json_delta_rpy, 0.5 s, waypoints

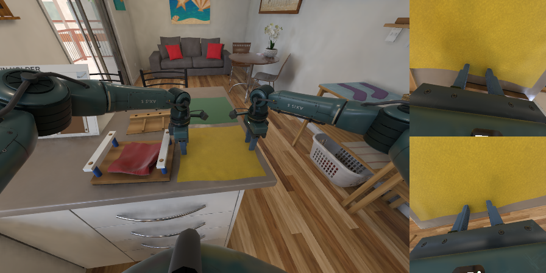R 551 -234 913, 0 0 -100, 100 1 0, 38. L 551 36 913, 0 0 -100, -100 0 0, 38. Base. Head -5 40. Camera 114 -8 1328, 77 -7 -64, -9 -100 0

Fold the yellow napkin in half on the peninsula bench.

{"right": {"position": {"x": -0.2, "y": 0.0, "z": -3.7}, "rotation": {"roll": -0.1, "pitch": -0.2, "yaw": 0.0}, "grip": 0.26}, "left": {"position": {"x": -0.5, "y": 0.1, "z": -3.5}, "rotation": {"roll": -0.1, "pitch": -0.1, "yaw": 0.0}, "grip": 0.25}, "base": {"forward": 0.0, "left": 0.1, "turn_left": 0.0}}
